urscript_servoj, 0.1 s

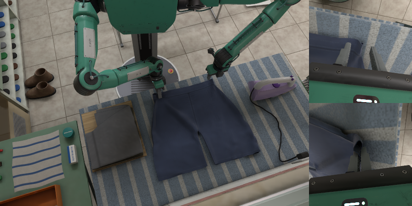R joints 83 2 -122 118 40 -78 28, 398 70 840, 46 11 -88, -86 -20 -47, 4. L joints -44 104 5 137 69 -56 72, 313 384 875, -5 -1 -100, -23 97 0, 43. Torso joints 681. Base. Camera 934 19 2037, -38 2 -93, 6 100 -1
servoj([1.4469, 0.0319, -2.1230, 2.0568, 0.6968, -1.3567, 0.4964]) # right
rq_move(246) # right
servoj([-0.7617, 1.8237, 0.0807, 2.3831, 1.2060, -0.9804, 1.2560]) # left
rq_move(154) # left
set_torso([0.681])
set_base([0.000, 0.000, 0.0000])

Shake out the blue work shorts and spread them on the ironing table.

servoj([1.4469, 0.0328, -2.1229, 2.0560, 0.6994, -1.3545, 0.4943]) # right
rq_move(242) # right
servoj([-0.5384, 1.7636, 0.0294, 2.4124, 1.3257, -1.1284, 1.1791]) # left
rq_move(62) # left
set_base([0.000, 0.000, 0.0001])
